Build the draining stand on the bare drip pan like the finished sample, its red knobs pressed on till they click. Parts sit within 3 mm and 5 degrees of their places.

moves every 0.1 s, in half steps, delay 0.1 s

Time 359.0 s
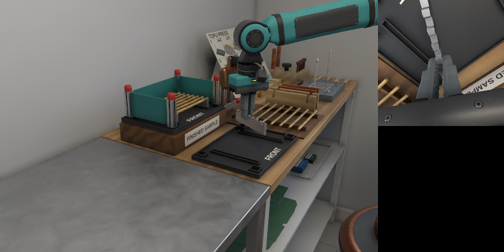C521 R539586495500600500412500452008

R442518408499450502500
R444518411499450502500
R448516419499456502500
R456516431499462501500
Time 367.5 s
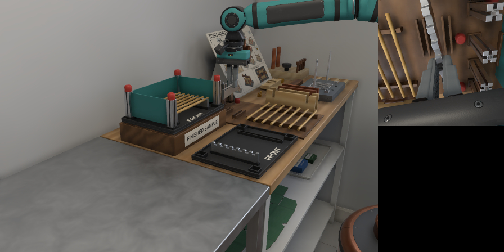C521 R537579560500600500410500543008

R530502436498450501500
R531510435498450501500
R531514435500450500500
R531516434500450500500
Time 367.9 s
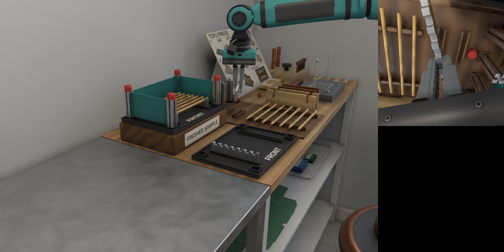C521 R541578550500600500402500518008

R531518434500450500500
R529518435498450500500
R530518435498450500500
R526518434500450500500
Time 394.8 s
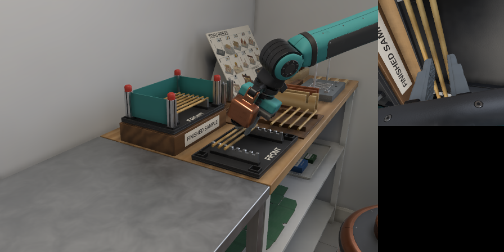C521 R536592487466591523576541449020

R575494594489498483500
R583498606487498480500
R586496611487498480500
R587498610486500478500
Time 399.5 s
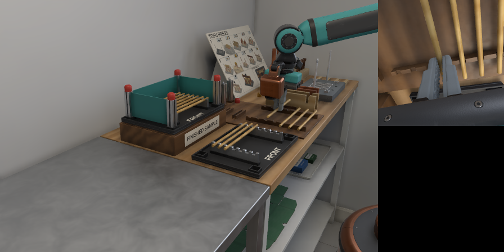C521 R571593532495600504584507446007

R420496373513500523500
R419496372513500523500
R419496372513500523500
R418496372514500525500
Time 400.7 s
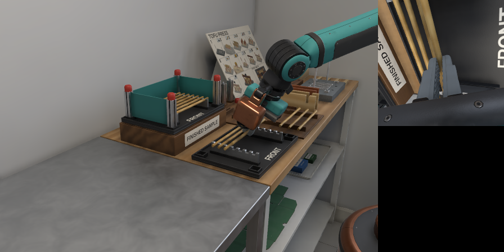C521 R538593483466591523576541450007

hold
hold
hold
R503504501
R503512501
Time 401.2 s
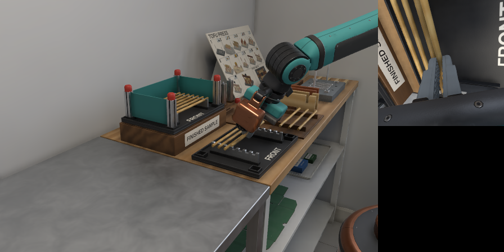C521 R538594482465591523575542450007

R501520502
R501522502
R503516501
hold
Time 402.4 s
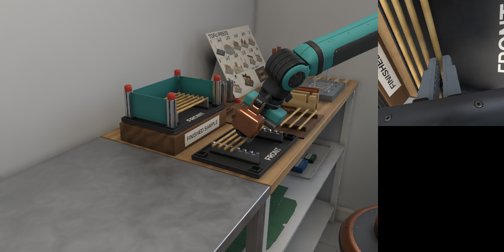C521 R538597482465591523575542450007

hold
hold
hold
R502490499
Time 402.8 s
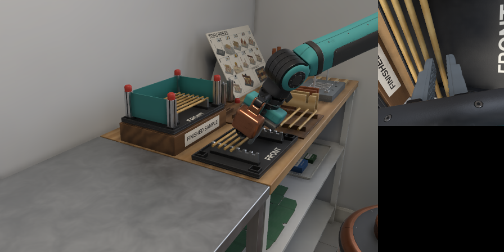C521 R538598482465591523575542450017

R502476499
R506462506500500500503
R514456514499500498500
R529464533496500493500
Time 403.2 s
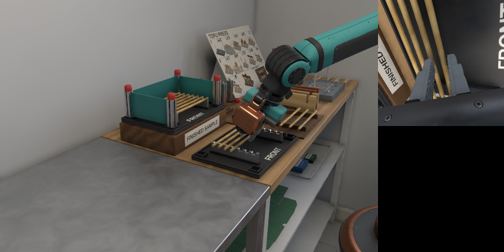C521 R538594482465591523575542450020

R546476554493498490500
R564488575490498485500
R578494592489498483500
R587498603488500482500
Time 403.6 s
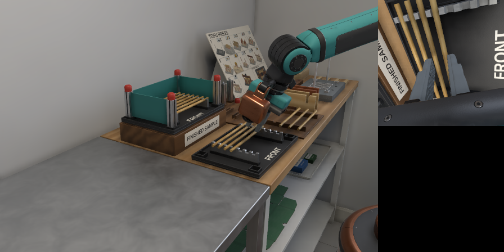C521 R545591491470593520578536449020

R589498607487500480500
R592498607487500480500
R592498607486500478500
R592498607486500478500
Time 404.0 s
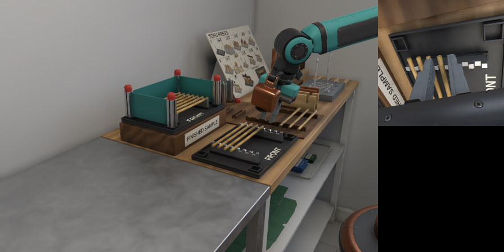C521 R558591507479597513581524447020

R593498609487500477500
R592496607489500479500
R590496606489500479500
R581502595490500480500
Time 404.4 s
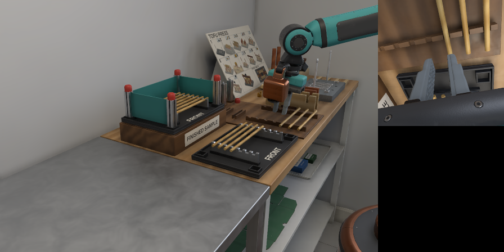C521 R572591524491599505583511446020

R568512580492500484500
R549522557495500489500
R532530534497500492500
R516528518
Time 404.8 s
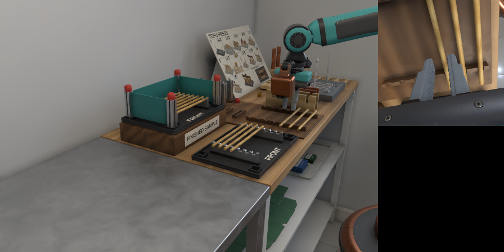C521 R582593536499600500584501446020

hold
R504508502
hold
hold
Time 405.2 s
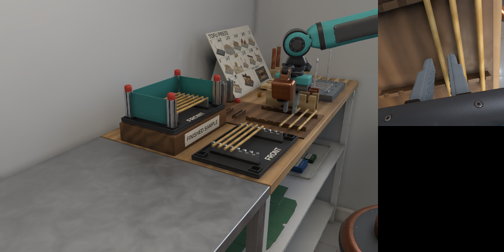C521 R583596538500600500584500446020

hold
R502508499
R502520499
R502528499
R502528499
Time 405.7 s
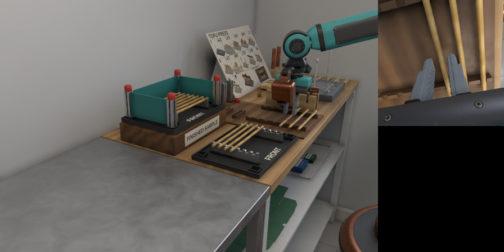C521 R583598537500600500584500446020

R502518499
hold
hold
hold
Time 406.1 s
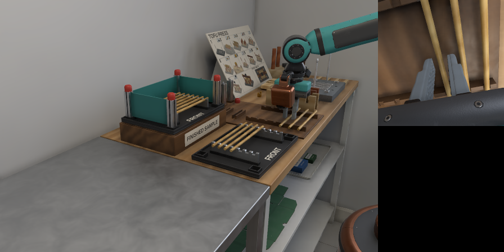C521 R583602537500600500584500446020

R503498501500500500480
hold
hold
hold
R502490499
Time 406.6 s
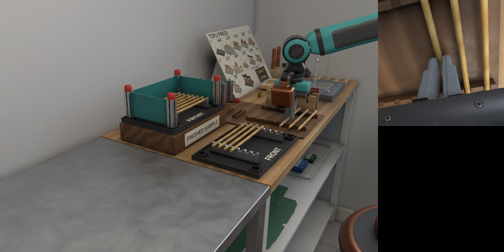C521 R583602538500600500584500446007

R502474499
R495456492501500502500
R486442478503500505500
R471446455505500508500
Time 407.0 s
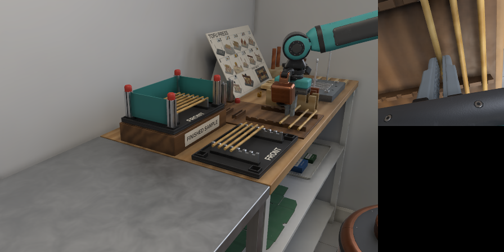C521 R583598537500600500584500446007

R452462429509500513500
R435480406509500518500
R424492390511500521500
R418494381512500523500
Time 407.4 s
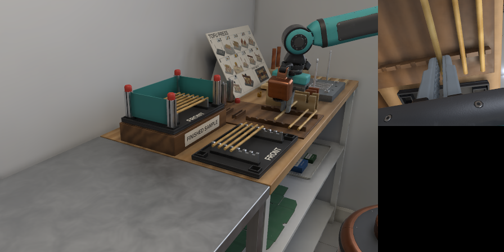C521 R575592526493600505584508446007

R415494376512502523500
R414496375512502523500
R414498375513500523500
R415496374514500524500
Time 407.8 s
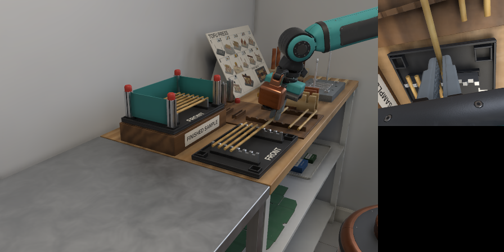C521 R562592508482598513581522446007

R414496374514500524500
R419496381513500523500
R427496393512500521500
R444500415508500516500
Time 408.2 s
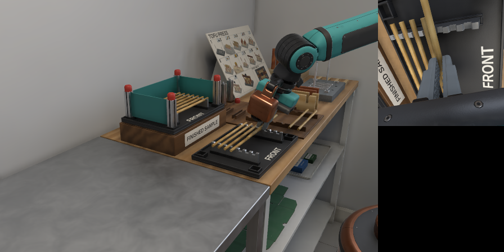C521 R549592489471594520578535448007

R462508443505500511500
R481510467
R492510484502500503500
hold
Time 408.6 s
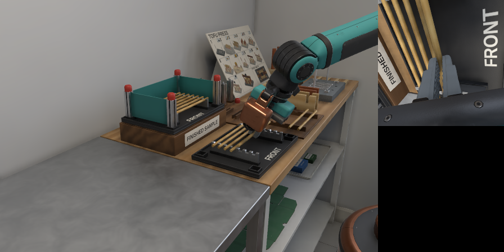C521 R542593480466591523576541449007

R502500499
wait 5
R504496502
hold
hold
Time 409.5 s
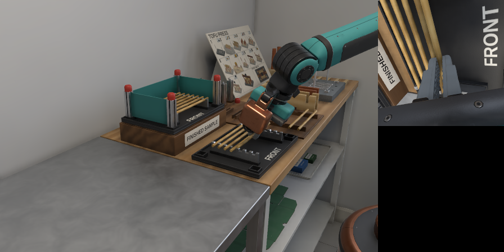C521 R542593479465591524575542450007

hold
hold
R502506499498498501500
R501512497
R502520499
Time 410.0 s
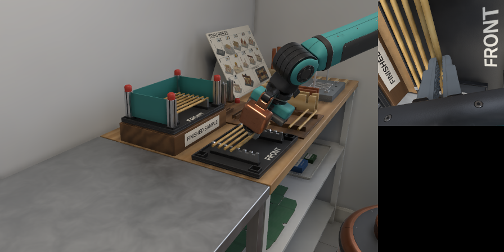C521 R542594479465591523576542450007

R502520499
R502516499
hold
hold
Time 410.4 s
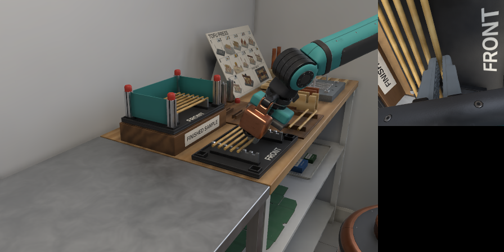C521 R542597479465591523576542450007

hold
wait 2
R503498501500500500510
hold
hold
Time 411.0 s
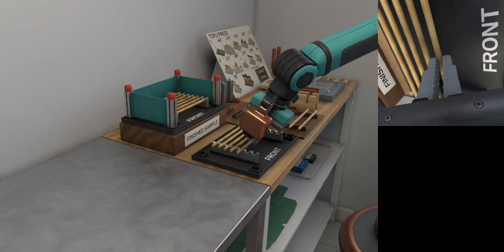C521 R542597479465591523576542450016

hold
R503490501
R503476501
R508462504500500500503
R514456514499500498500
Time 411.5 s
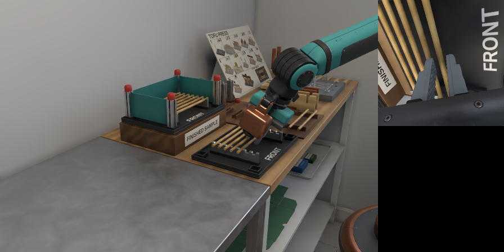C521 R542596479465591523576542450017

R530462531497500495500
R550476554493500490500
R567488573490500485500
R581496590489500483500
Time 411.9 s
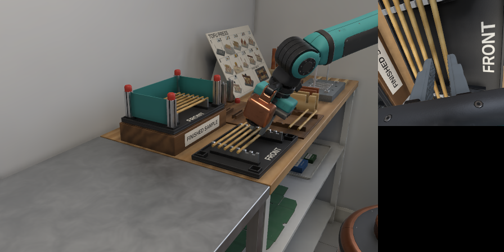C521 R547591484468592521577539449020

R589496599488500482500
R594498603487500480500
R595498605487500480500
R598498605486500478500
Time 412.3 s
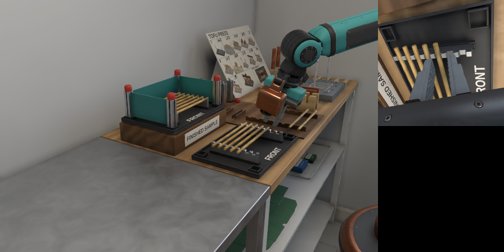C521 R560591500477596515580527447020

R598498605486500478500
R598498606487500480500
R595498605489500479500
R594498603489500479500
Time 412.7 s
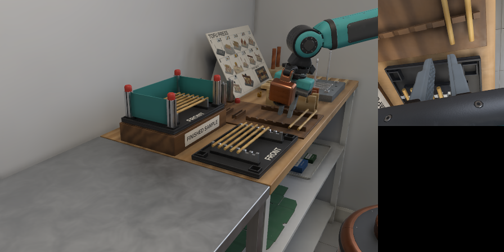C521 R575591516488599507583514446020

R585502593490500480500
R572512577492500484500
R552522554494500487500
R532530534
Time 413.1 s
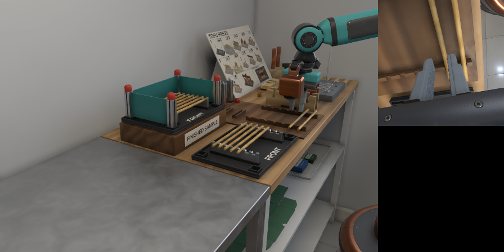C521 R587592530497600501584503445020

R518528517
hold
hold
hold
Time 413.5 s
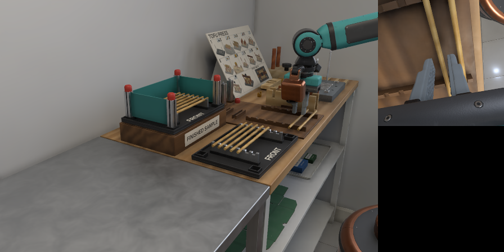C521 R590596533500600500584500446020

hold
hold
hold
R500498500
R499498498
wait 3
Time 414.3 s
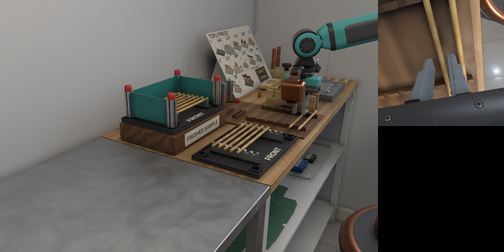C521 R590596533500600500584500445020

hold
R502510499
R503522501
R503530501
R502528499
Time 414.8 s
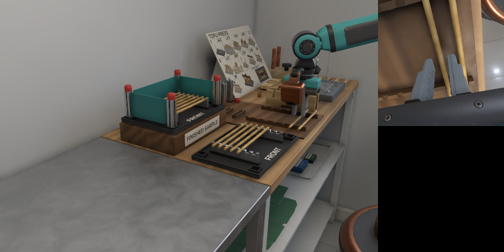C521 R590598533500600500584500445020

R502518499
R502510499
hold
hold
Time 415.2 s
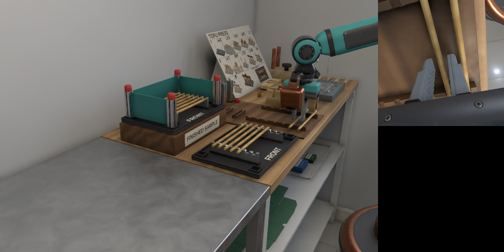C521 R590602533500600500584500445020

R502498499500500500480
hold
hold
hold
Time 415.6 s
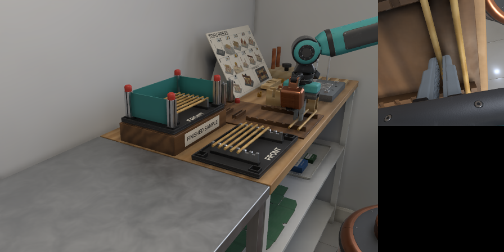C521 R590602533500600500584500445007

R502496499
R502482499
R501464497
R491448487502500503500
R479442471504500507500
R458454444508500512500
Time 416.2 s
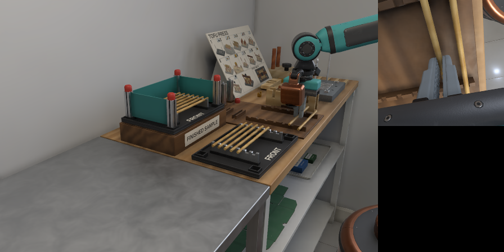C521 R589598533500600500584500445007

R439470418510500515500
R424486399512500518500
R414494387511500521500
R411496382513500523500
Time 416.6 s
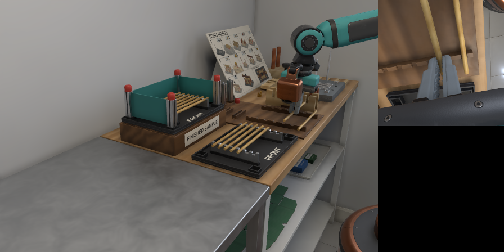C521 R581592523493600505583509445007

R408496378513500523500
R409496376513500523500
R409498376513500523500
R410496377514500524500
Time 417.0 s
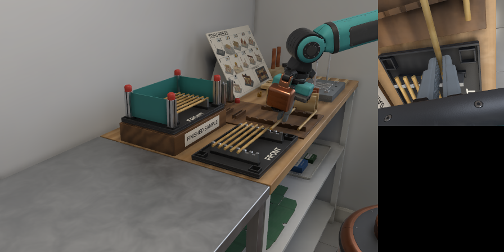C521 R567592505482598513582522446007

R411496379514500524500
R420496390513500523500
R430496405510500519500
R449504431
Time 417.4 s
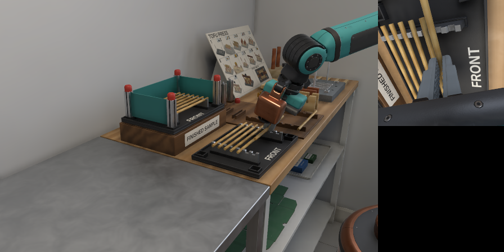C521 R553592486471593520578536448007

R468510456504500509500
R486510478
R496506491
hold
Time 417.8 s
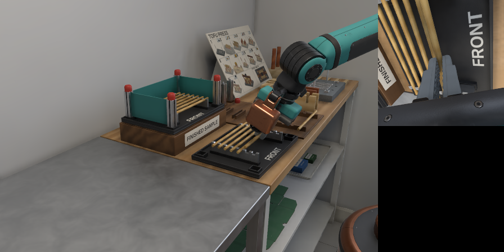C521 R546593477465591523575542450007

hold
hold
hold
R503504501
R503512501
